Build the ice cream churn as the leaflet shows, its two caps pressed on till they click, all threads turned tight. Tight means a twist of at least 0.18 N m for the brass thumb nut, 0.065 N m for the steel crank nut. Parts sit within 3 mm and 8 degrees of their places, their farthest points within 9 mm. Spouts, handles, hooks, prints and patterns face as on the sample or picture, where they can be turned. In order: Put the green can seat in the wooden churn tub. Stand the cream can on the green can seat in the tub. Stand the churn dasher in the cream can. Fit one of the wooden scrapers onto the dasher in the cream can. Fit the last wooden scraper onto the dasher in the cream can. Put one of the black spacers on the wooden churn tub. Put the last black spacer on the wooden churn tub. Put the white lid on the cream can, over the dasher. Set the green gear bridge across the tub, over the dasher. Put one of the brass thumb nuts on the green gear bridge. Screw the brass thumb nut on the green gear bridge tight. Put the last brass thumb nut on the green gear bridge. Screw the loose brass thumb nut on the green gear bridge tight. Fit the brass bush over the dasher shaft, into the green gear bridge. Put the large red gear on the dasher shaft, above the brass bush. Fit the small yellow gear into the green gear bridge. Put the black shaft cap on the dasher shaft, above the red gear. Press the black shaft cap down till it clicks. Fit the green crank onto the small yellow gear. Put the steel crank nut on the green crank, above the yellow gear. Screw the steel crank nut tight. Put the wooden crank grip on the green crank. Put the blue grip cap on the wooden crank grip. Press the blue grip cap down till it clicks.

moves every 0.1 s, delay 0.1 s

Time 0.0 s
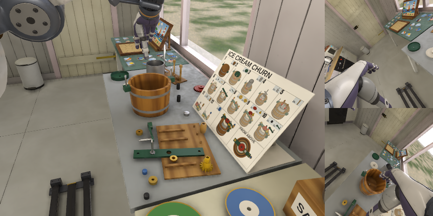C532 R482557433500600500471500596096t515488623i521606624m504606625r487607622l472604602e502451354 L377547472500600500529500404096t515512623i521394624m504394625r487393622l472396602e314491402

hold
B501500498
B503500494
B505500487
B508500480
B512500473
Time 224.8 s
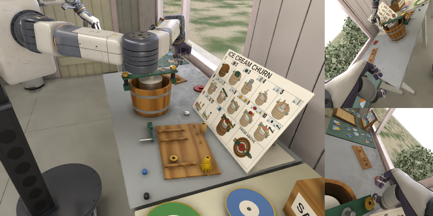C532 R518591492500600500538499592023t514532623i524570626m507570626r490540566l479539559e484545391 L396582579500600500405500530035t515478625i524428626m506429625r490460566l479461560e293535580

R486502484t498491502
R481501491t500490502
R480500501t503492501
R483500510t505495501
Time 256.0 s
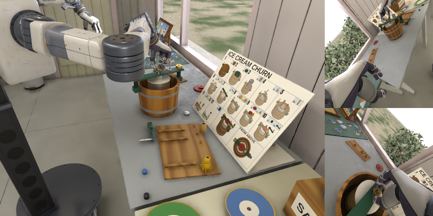C532 R495591478499600500567501574019t515528624i524561625m506562625r490543556l478542551e476543376 L396581579500600500405500530035t515478625i524428626m506429625r490460566l479461560e293535580

hold
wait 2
R499500500
R499501499499500500500
R499502499
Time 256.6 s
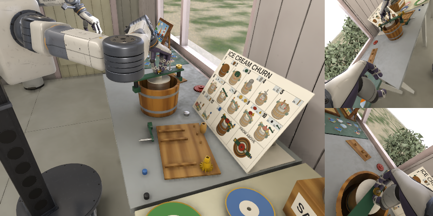C532 R495592478499600500567501574019t515528624i524561625m506562625r490543556l478542551e476544376 L396581579500600500405500530035t515478625i524428626m506429625r490460566l479461560e293535580

R500503500t500509498i500496499m500496499
Rt500503500i500499500m500499500
R500502500t500499500i500501500m500501500
Rt500497500i500503500m500503500
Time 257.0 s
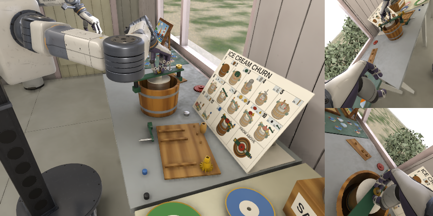C532 R494593478499600499567501574021t515527625i524561626m506563626r490543556l478542551e477544376 L396581579500600500405500530035t515478625i524428626m506429625r490460566l479461560e293535580

Rt500496500i500505500m500504500
Rm500503500
Rt500499500
Ri500503500m500502499
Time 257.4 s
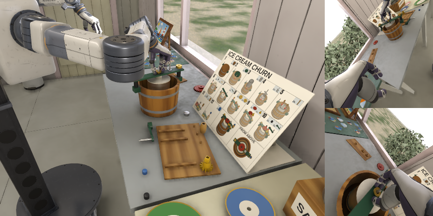C532 R494593478499600499567501574028t514523625i524565625m506567625r490543556l478542551e476544376 L396581579500600500405500530035t515478625i524428626m506429625r490460566l479461560e293535580

R500500500t500501499
R499494499t500501500m500501500
R499489499t501508500i500497501m500495501r500497510l501497508
R499490499501500499500t500511500i500496500m500491501
Rt500506500i500494500m500495500r500499508
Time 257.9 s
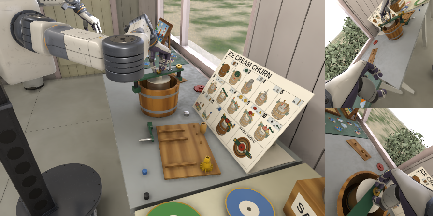C532 R494590477499600499567501574023t515528625i524566626m506565625r490540561l479539556e476543376 L396581579500600500405500530035t515478625i524428626m506429625r490460566l479461560e293535580

Rt500505500i500494500m500495500
Rt500502499i500498499m500498499
Rt501507498i499497499m500496499r500500498l500501499
Rt500501500i500498500m500499500r500499500l500501500
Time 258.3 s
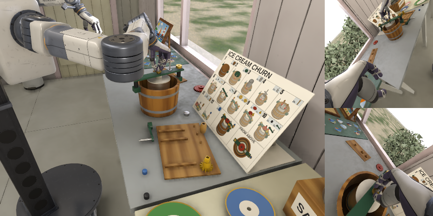C532 R494590477500600500567500574010t515535624i524560625m506559625r490540566l479539559e476543376 L396581579500600500405500530035t515478625i524428626m506429625r490460566l479461560e293535580

R500503500t500504499i500496499m500498499r500500499l500500499
R500506500t500507498i499495499m500497499r500500497l500500497
R500507500t501509497i499495498m500496498l501500497
R500507500i499497499r500500497
